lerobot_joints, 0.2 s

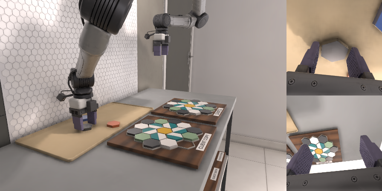R joints 14 57 -64 137 35 -88 71, 230 -230 266, 0 0 -100, 0 -100 0, 94. L joints 2 40 -47 83 34 -57 32, 294 325 25, 0 0 -100, -4 -100 0, 57. Torso joints 679. Base. Camera -243 872 309, 46 -86 -23, -88 -47 0
{"right_j1.pos": 14.1, "right_j2.pos": 56.6, "right_j3.pos": -64.1, "right_j4.pos": 136.5, "right_j5.pos": 34.9, "right_j6.pos": -87.7, "right_j7.pos": 71.3, "right_grip.pos": 100, "left_j1.pos": 1.7, "left_j2.pos": 40.0, "left_j3.pos": -46.9, "left_j4.pos": 82.7, "left_j5.pos": 33.5, "left_j6.pos": -57.1, "left_j7.pos": 32.0, "left_grip.pos": 60, "t1.pos": 678.8, "forward.pos": 0.0, "left.pos": 0.0, "turn_left.pos": 0.0}

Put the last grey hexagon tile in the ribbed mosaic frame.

{"right_j1.pos": 14.1, "right_j2.pos": 56.6, "right_j3.pos": -64.1, "right_j4.pos": 136.5, "right_j5.pos": 34.9, "right_j6.pos": -87.7, "right_j7.pos": 71.3, "right_grip.pos": 100, "left_j1.pos": 1.8, "left_j2.pos": 40.0, "left_j3.pos": -46.9, "left_j4.pos": 82.7, "left_j5.pos": 33.5, "left_j6.pos": -57.1, "left_j7.pos": 32.0, "left_grip.pos": 18, "t1.pos": 678.8, "forward.pos": 0.0, "left.pos": 0.2, "turn_left.pos": 0.0}
